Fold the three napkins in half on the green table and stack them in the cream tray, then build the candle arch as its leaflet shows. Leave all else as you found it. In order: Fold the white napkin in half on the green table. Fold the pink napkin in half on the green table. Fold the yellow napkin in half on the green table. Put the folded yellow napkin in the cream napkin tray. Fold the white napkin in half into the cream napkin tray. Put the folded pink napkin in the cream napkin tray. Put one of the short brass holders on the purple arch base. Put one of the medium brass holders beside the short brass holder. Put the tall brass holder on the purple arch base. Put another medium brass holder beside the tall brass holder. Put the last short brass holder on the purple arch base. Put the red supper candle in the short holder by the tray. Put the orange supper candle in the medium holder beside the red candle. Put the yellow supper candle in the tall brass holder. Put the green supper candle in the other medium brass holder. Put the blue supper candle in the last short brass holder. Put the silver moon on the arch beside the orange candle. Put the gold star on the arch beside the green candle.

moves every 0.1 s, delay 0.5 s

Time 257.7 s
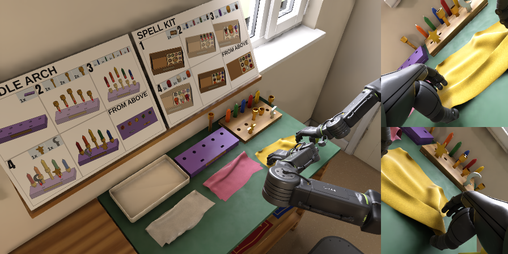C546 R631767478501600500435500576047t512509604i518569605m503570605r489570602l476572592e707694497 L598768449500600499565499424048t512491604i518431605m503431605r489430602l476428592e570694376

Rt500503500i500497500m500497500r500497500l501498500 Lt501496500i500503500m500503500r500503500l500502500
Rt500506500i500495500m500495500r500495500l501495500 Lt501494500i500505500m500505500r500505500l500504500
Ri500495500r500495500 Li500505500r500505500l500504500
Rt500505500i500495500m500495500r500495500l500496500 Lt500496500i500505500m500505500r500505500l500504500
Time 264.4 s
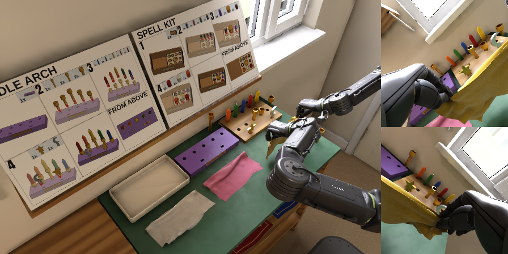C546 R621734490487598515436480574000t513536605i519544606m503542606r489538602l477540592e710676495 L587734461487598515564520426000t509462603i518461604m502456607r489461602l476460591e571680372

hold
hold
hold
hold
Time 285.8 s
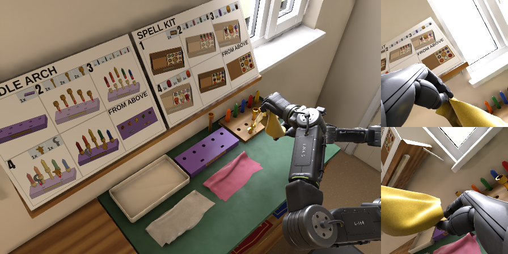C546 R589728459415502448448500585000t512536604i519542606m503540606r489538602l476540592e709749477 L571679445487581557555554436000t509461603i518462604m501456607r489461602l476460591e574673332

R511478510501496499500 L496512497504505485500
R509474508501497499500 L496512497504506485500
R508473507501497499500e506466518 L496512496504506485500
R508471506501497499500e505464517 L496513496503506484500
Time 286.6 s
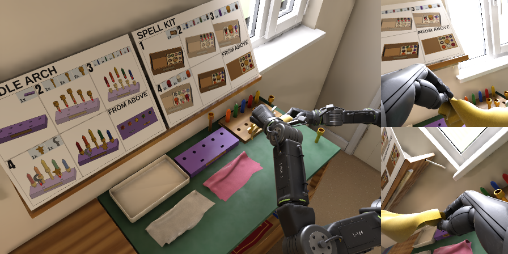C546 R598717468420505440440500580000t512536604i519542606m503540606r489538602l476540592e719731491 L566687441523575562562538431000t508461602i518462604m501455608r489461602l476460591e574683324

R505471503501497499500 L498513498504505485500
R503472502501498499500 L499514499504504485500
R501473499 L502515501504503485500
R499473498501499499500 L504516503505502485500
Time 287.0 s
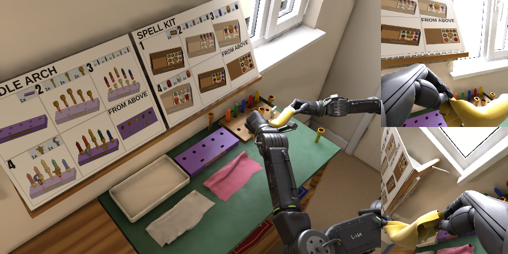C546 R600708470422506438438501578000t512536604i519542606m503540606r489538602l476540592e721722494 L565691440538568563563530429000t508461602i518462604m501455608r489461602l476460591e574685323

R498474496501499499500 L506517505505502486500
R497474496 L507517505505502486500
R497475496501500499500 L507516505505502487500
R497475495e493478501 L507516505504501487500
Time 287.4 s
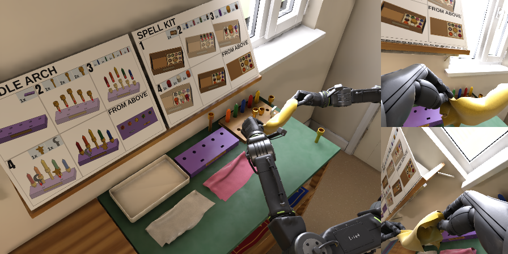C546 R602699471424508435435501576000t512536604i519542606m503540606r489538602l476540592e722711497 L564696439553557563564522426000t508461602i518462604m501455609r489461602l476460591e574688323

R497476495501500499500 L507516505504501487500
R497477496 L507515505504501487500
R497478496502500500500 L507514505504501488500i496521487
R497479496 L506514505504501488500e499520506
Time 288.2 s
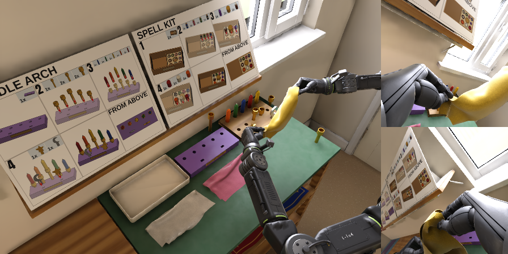C546 R599682469425512435435501576000t512536604i519542606m503540606r489538602l476540592e717695499 L568707443570529565566508425000t508461602i518463604m501454609r489461602l476460591e572697325

R499486497 L505508503503500492500
hold
L502501500
hold
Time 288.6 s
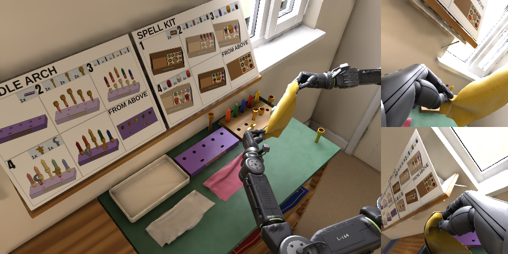C546 R598676468425513435435501576000t512536604i519542606m503540606r489538602l476540592e715691498 L570710444574518565565504424000t508461602i518463604m501454609r489461602l476460591e572703326

hold
hold
hold
hold
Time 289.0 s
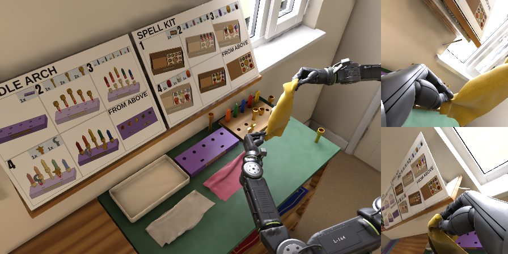C546 R597671467425514435435500576000t512536604i519542606m503540606r489538602l476540592e714687498 L571714445576509565565500424000t508461602i518463604m501454609r489461602l476460591e573709327

hold
hold
hold
hold
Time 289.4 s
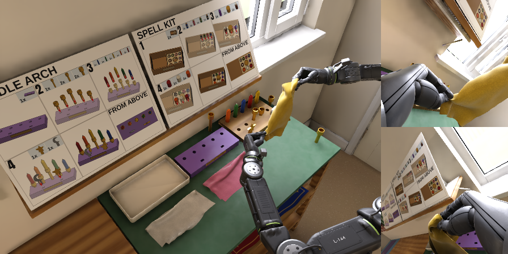C546 R597671467425514435435500576000t512536604i519542606m503540606r489538602l476540592e714687498 L571714445575508565565500424000t508461602i518463604m501454609r489461602l476460591e573709327

hold
Lt511466476
Lt510470481i497517490m503517490r500499500l500499501
Lt507486494i499504497m502508494r500494500l499495501
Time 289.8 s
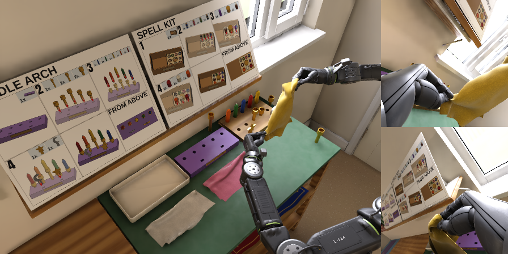C546 R597671467425514435435500576000t512536604i519542606m503540606r489538602l476540592e714687498 L571714445575508565565500424000t508461602i518463604m501454609r489461602l476460591e573709327

L501500499t505505501i500491502m502498497r500493500l500490500
Lt505512502i500486502m501494498r500491500l501490500
Lt506514503i499487501m501497497r500492500l501494500
Lt505512502i499490500l501496500
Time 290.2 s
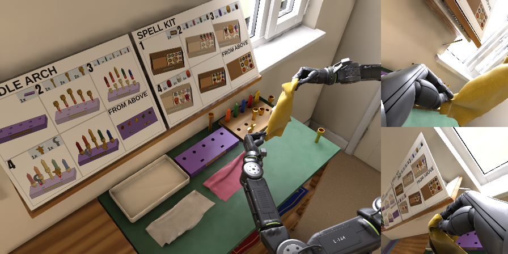C546 R597671467425514435435500576000t512536604i519542606m503540606r489538602l476540592e714687498 L571714445575508565565500424000t508461602i518463604m501454609r489461602l476460591e573709327

Lt501504501i500498500m500500499
Rm503486491 Lt499500500r500498500l500498500
Lt499503500i500498500m500496500r500495500l500495500
Lt499501500i500499500m500498500r500498500l500498500e500504502
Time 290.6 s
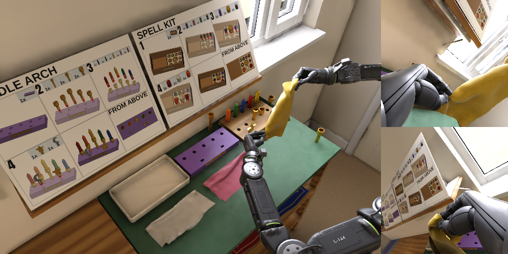C546 R597671467425514435435500576000t512536604i519542606m503540606r489538602l476540592e714687498 L571714445576508565565500424000t509464603i518455605m503451607r489454602l476451592e573709327

Lt500504500i500495500m500495500r500495500l500495500
L501499499500501501500t500504500i500495500m500495500r500496500l500496500
Lt500505500i500495500m500495500r500495500l500495500e500505503
Lt500507500i500493500m500493500r500493500l500493500
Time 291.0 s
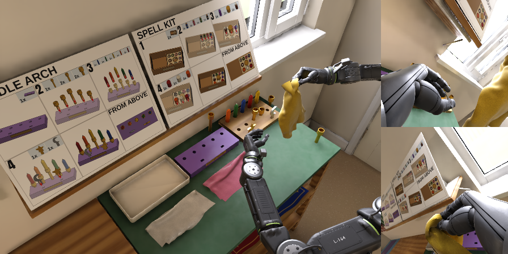C546 R597671467425514435435500576000t512536604i519542605m502540606r489538602l476540592e714687498 L571714445576508565565500424013t513474605i518448606m503449605r489449602l477447592e573709327

Li500495500
hold
hold
hold
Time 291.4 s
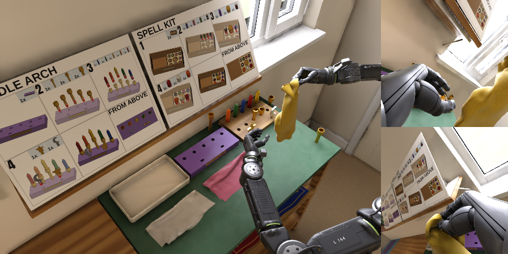C546 R597671467425514435435500576000t512536604i519542605m502540606r489538602l476540592e714687498 L571714445576508565565500424021t513478605i518443605m503444605r489443602l477442592e573710327

L501501499
L501505498e502509500
L501508497
L500510496
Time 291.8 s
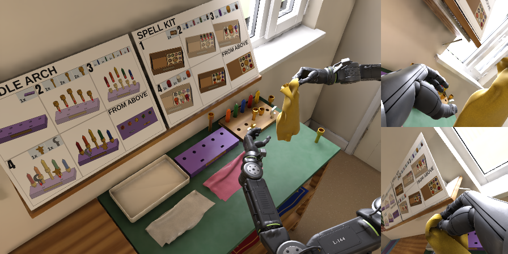C546 R597671467425514435435500576000t512536604i519542605m502540606r489538602l476540592e714687498 L571714445576509564565501424035t513484605i518437605m503437605r489436602l477435592e573711327

L500511496
L500513495
L500513495e504512498
L500514494e505513497
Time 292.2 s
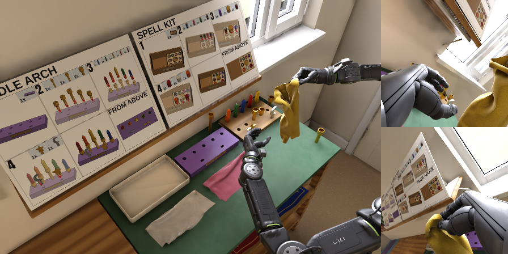C546 R597671467425514435435500576000t512536604i519542605m502540606r489538602l476540592e714687498 L571714445576509564565501424035t513484605i518437605m503437605r489436602l477435592e573712327

L500513494e505514498
L500513495
L500512495
L500511496
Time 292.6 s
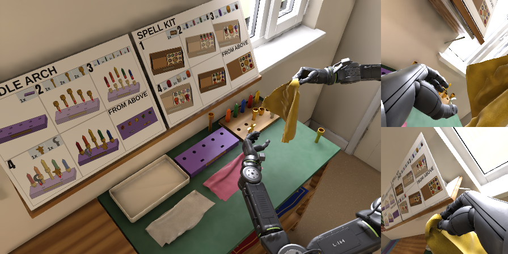C546 R597671467425514435435500576000t512536604i519542605m502540606r489538602l476540592e714687498 L571718444576509564565501424035t513484605i518437605m503437605r489436602l477435592e574714326

L501508496
hold
hold
hold
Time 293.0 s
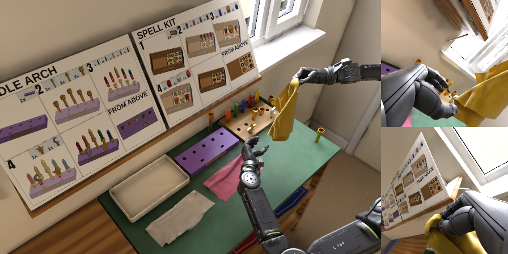C546 R597671467425514435435500576000t512536604i519542605m502540606r489538602l476540592e714687498 L570723442576509564565501424035t513484605i518437605m503437605r489436602l477435592e576719325

L501499500
hold
hold
hold
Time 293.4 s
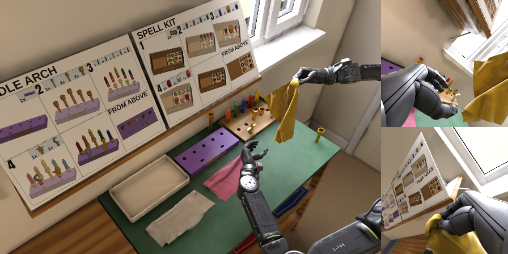C546 R597671467425514435435500576000t512536604i519542605m502540606r489538602l476540592e714687498 L570726441576509564565501424035t513484605i518437605m503437605r489436602l477435592e577720324

hold
hold
hold
hold
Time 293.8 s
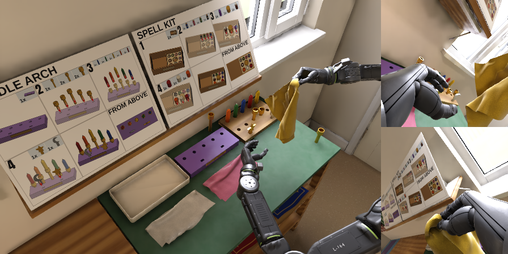C546 R597671467425514435435500576000t512536604i519542605m502540606r489538602l476540592e714687498 L570726441576509564565501424035t513484605i518437605m503437605r489436602l477435592e577720325

hold
hold
hold
hold
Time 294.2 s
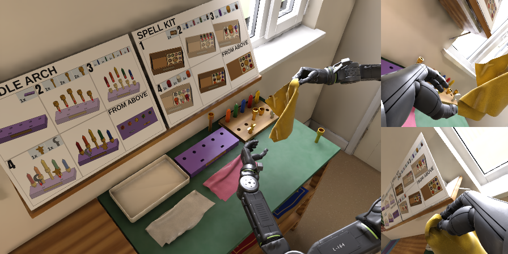C546 R597671467425514435435500576000t512536604i519542605m502540606r489538602l476540592e714687498 L570726441576509564565501424035t513484605i518437605m503437605r489436602l477435592e577720325

hold
hold
Ri496475486
hold
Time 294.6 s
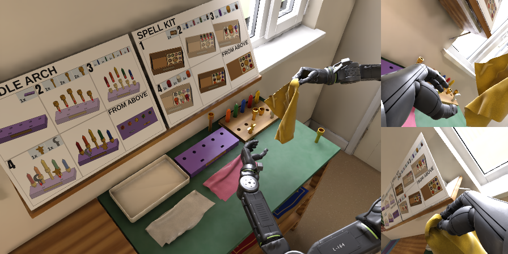C546 R597671467425514435435500576000t512536604i519542605m502540606r489538602l476540592e714687498 L570726441576509564565501424035t513484605i518437605m503437605r489436602l477435592e577720325

hold
hold
hold
hold
